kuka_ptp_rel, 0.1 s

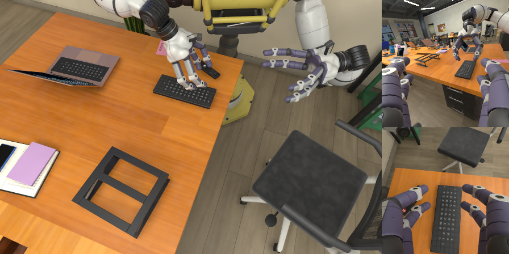R joints -28 119 48 126 130 -55 67, 551 -249 140, 16 52 -84, 96 -29 0, 98, tips 29 -62 235, 29 62 235, -29 61 234, -29 -61 234. L joints 42 20 -10 117 -86 72 -124, 655 58 232, 15 -99 -7, -98 -13 -17, 202, tips 29 117 235, 29 -117 234, -29 -117 234, -29 117 234. Torso joints 352. Camera 1319 -343 977, -51 3 -86, 6 100 0

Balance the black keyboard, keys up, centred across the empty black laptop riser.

R: PTP_REL {A1 1.06, A2 -1.51, A3 -0.90, A4 0.65, A5 -0.81, A6 -0.57, A7 0.72}
R: GRIP(106.8)
R: SET_thumb({thumb_x 0.0, thumb_y -7.1, thumb_z 0.0})
R: SET_index({index_x 0.0, index_y 6.6, index_z 0.0})
R: SET_middle({middle_x 0.0, middle_y 6.5, middle_z 0.0})
R: SET_ring({ring_x 0.0, ring_y -7.3, ring_z 0.2})
L: PTP_REL {A1 0.08, A2 -0.02, A3 -0.09, A4 0.09, A5 -0.11, A6 -0.01, A7 0.13}
